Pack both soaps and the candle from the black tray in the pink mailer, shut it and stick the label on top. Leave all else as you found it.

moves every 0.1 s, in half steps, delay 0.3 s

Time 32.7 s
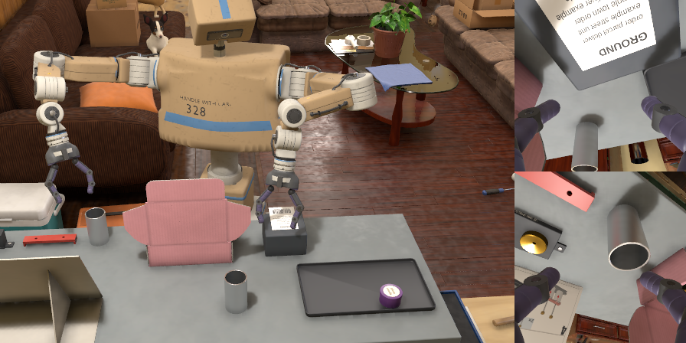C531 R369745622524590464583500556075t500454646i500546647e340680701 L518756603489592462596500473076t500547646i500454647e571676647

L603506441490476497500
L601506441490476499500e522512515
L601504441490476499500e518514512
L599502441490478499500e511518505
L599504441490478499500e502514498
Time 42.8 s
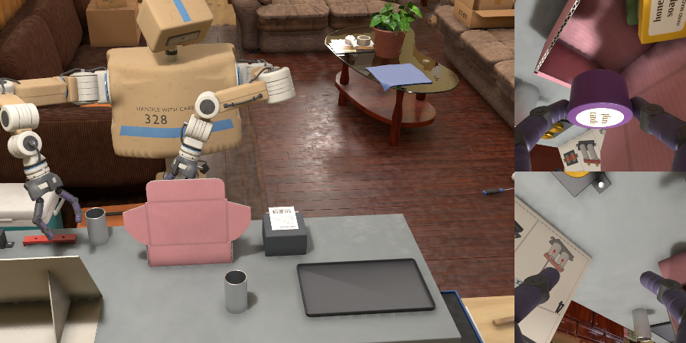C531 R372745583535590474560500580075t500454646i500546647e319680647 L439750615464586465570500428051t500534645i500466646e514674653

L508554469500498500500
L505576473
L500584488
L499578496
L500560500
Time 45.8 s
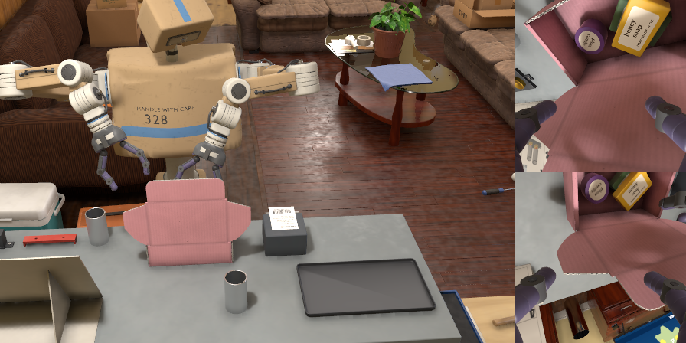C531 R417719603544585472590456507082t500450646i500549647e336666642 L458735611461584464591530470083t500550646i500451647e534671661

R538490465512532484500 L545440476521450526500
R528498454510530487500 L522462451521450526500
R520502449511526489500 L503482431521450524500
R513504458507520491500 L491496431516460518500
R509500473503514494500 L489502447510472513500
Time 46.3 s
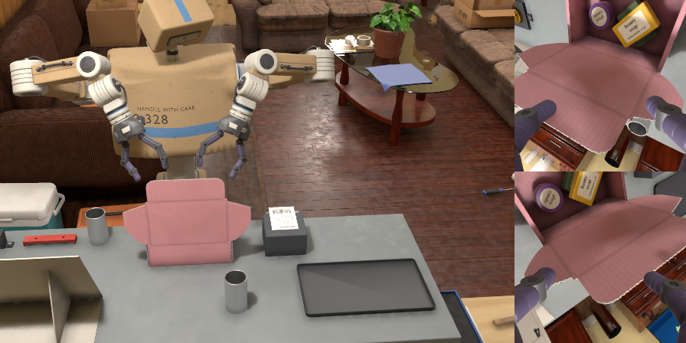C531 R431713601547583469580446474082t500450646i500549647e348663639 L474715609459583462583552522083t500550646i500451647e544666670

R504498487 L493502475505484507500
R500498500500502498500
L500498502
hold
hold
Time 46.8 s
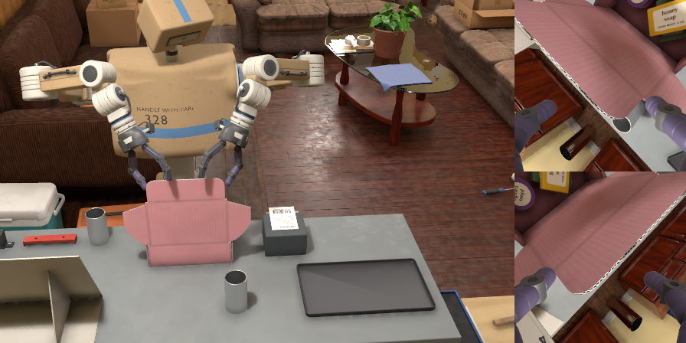C531 R435714590547582467570443457082t500450646i500549647e354665637 L474714594458582460562558554083t500550646i500451647e536667664

L498498502
hold
L497498504
L494496503
hold
hold
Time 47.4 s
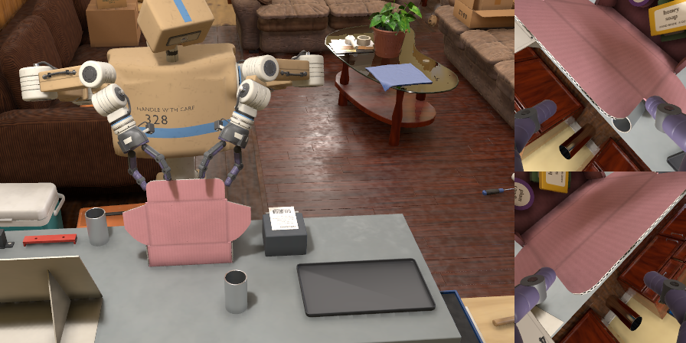C531 R435714591547582467570442457082t500450646i500549647e354666637 L474714594458582460562558554083t500550646i500451647e536667664

L501498504
hold
R501506504498498500500 L499506504498502498500
R503524506494494501500 L493526505496506499500
R507536505492488501500 L488538503492512497500e509520495
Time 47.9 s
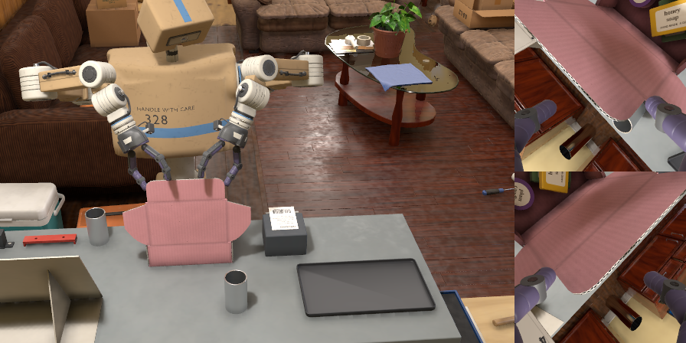C531 R435714591547582467570442457082t500450646i500549647e354666637 L473714594458582460562558554083t500550646i500451647e536667663

R511534505486478504500 L488534503487520494500
R509524507484474504500 L489524505485526492500
R505512509484474504500 L491512507485526494500
R502502516486476502500 L494502515486524498500
R499500526486476498500e470510504 L495500527484524500500
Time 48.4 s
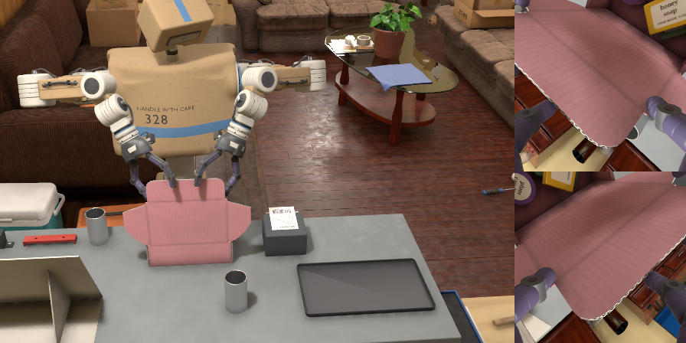C531 R436722591550580467576441471082t500450646i500549647e352670635 L471722594457580459570559541083t500550646i500451647e538671663

R496502535483474496500e460514505 L498502534484526500500
R495504537484470498500e464514505 L497504539484530498500
R496506535484468502500 L496504535483532496500
R497506527484468504500 L499506526485532494500
R497508521483468508500 L501508520487532490500t500499500
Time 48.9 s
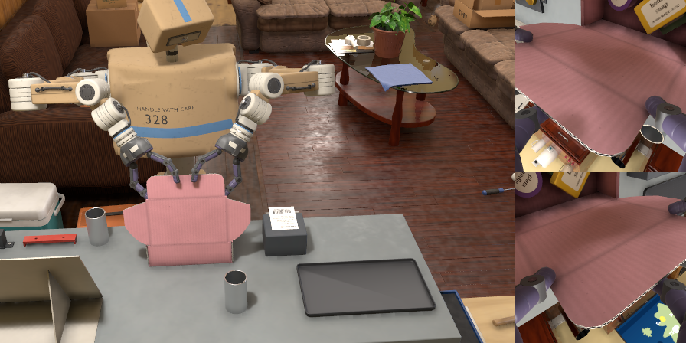C531 R437723597558575468579439499083t500450646i500549647e346673636 L469723600448575459578561514083t500551646i500451647e544675666

R496510515483470512500 L498508516488530485500
R500510512484472516500 L498510514487528479500
R502512512483476522500 L496512513487524475500i500501500
R501514510483480526500i500498500 L495514511487518473500
R501516510483484528500 L497514508486514470500t500501501
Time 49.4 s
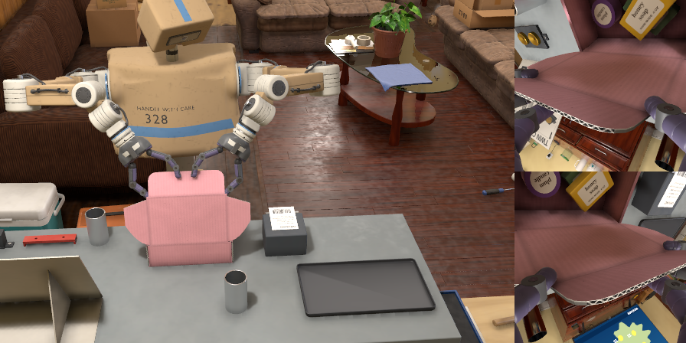C531 R436726603560575473579447531083t500451646i500551647e341674637 L469726606445575464583552482083t500549646i500450647e549676668

R501516508483490528500i500498500 L499514506488508469500i500501500
R499516506483496526500t500498500 L497514504488504471500i500502500e460470489
R490514503485502524500i500498500 L504514503491498475500t500502500
R476510499490508519500i500497500 L521510503494490481500
R463508495492512515500e511482507 L536506501494488485500i500503500
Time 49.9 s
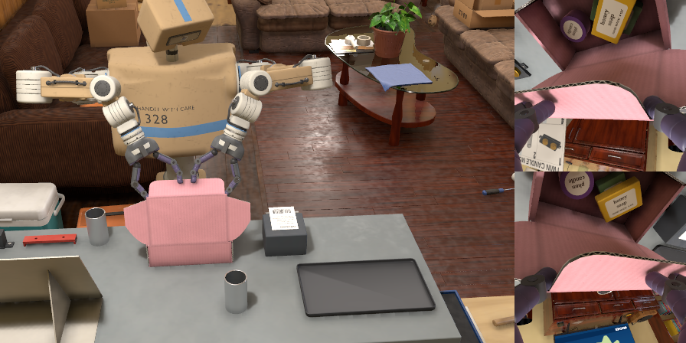C531 R436730605545584469583473548083t500451646i500551646e351668636 L469730608461584462590526466083t500549647i500450646e542670666

R452502490492514513500i500495500 L548502498494486485500
R452498484491512511500t500501500 L550498494494488487500i500504500
R457494479489506511500i500495500 L543494487493494489500
R468494472489492507500 L533492478491510491500
R482494466490466501500 L522494469490534497500
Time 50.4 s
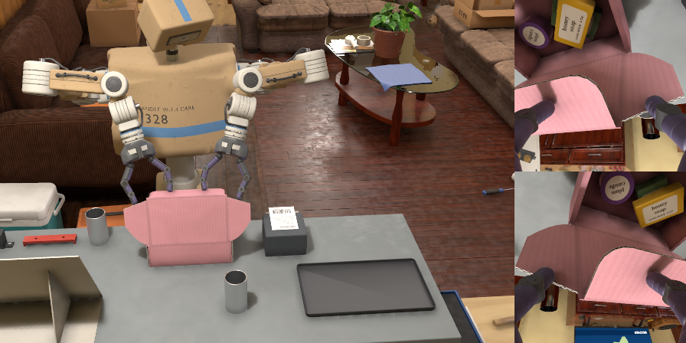C531 R427732603529586458590490542084t500449646i500551646e355663638 L478732607479586454596509473085t500550647i500449646e538665666

R492502469497454490500i500495501 L512500470495544509500i500503501
R497510476511460476500 L505510477505538526500
R500514488518478469500 L498514488512524535500
R504512498516494470500 L496512499512506533500t500499500
R507508509513514476500 L491508509511486523500i500501500
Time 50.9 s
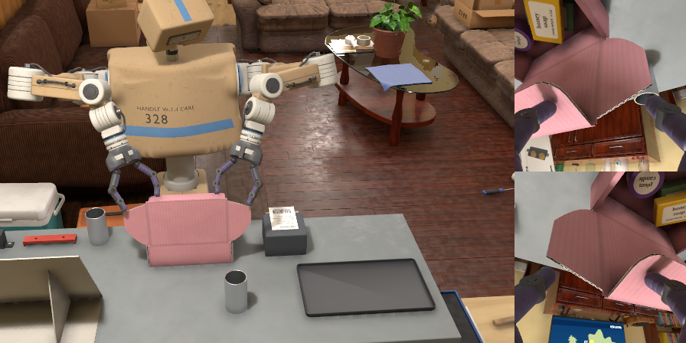C531 R422732595540583461578491562082t500450646i500549646e345667638 L485732600467583455587509452083t500551646i500451646e546669669

R509506523512534486500i500498501e496508499 L489504522510466515500
R510506529513546492500i500499501e514492496 L485504528511454511500i500499500
R514504530511546495500i500499500 L483504528511454507500e494492497
R520504528511544495500 L479506525511458507500i500498500e482490488
R525504525513538494500t500501500i500498500 L472504522511464509500t500499500e478494483
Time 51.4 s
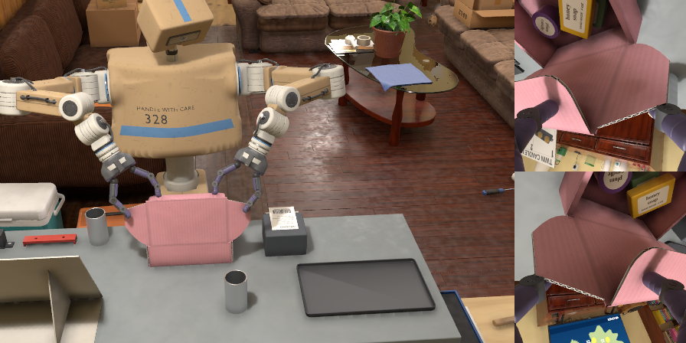C531 R423735597553578467580467550081t500450646i500548647e335676638 L482735602453578459587533464081t500550646i500453647e553679671

R529506523511528493500 L468504520511472509500e475494481
R533506522507518493500t500503500i500499500 L466504516507484507500t500497500e478496483
R533506522505508495500t500504500 L466504514503494506500
R529506521501500496500t500505500i500500501 L470504514499500504500t500495500
R522504517498494496500i500500501 L475502513497506504500t500495500
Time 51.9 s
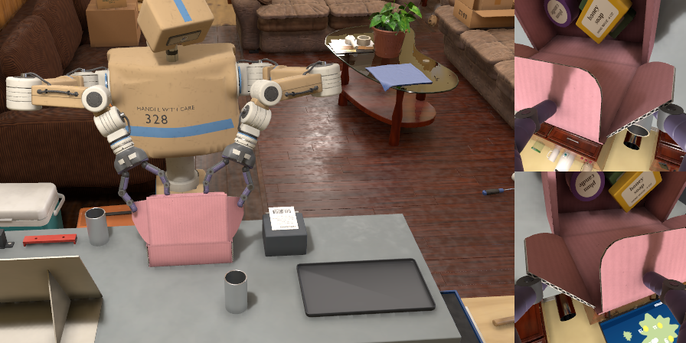C531 R428736603545579459589458518084t500447646i500548646e343673637 L477737607463580452591542498085t500553646i500451647e549677669

R518504516498490496500t500505501 L479502513497512504500t500495500i500499500
R512502513498490496500 L489502509497512504500t500495500
Ri500499500 L495500507
R505500505500496498500t500504500 Li500501500
Rt500503500 Li500501500
